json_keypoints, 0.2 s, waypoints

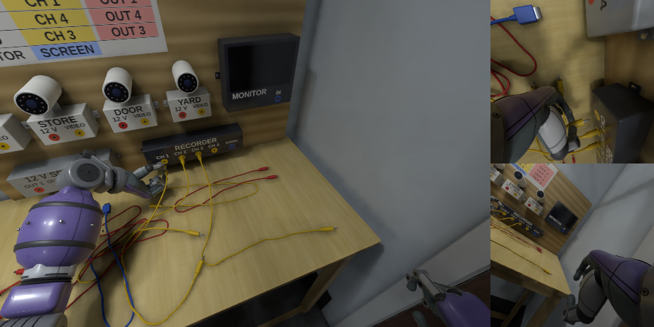R 287 -300 81, 57 5 -82, 82 7 57, 18, tips 17 24 106, 17 70 108, 6 43 75, -10 40 66. L 625 234 70, 70 -71 -9, 5 -8 100, 1, tips 17 -34 107, 20 -54 109, 7 -45 63, -10 -43 56. Base. Head 0 43. Camera 177 0 514, 74 0 -68, 0 -100 0
{"right": {"points": [218.2, -306.5, 179.4, 271.2, -301.4, 70.2, 301.9, -298.8, 91.7], "thumb": [16.6, 24.2, 106.4], "index": [16.8, 70.2, 107.8], "middle": [6.1, 43.4, 74.6], "ring": [-10.2, 40.2, 66.0]}, "left": {"points": [540.9, 319.2, 80.8, 625.1, 233.0, 80.3, 624.0, 234.7, 59.4], "thumb": [17.4, -33.7, 106.7], "index": [20.0, -54.3, 108.6], "middle": [6.8, -45.1, 62.7], "ring": [-9.8, -42.7, 55.6]}, "base": [0.0, 0.0, 0.000], "head": [-0.001, 0.742]}

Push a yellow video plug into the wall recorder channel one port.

{"right": {"points": [218.2, -306.6, 179.3, 271.2, -301.5, 70.1, 302.0, -298.8, 91.7], "thumb": [16.6, 23.3, 105.7], "index": [16.2, 70.3, 107.8], "middle": [6.0, 43.9, 74.5], "ring": [-10.2, 39.5, 66.1]}, "left": {"points": [544.9, 321.1, 78.1, 629.1, 235.1, 76.8, 628.1, 236.7, 56.9], "thumb": [17.4, -36.7, 103.7], "index": [20.0, -46.3, 103.6], "middle": [6.8, -45.2, 62.7], "ring": [-9.8, -42.3, 55.7]}, "base": [0.1, -0.1, 0.000]}
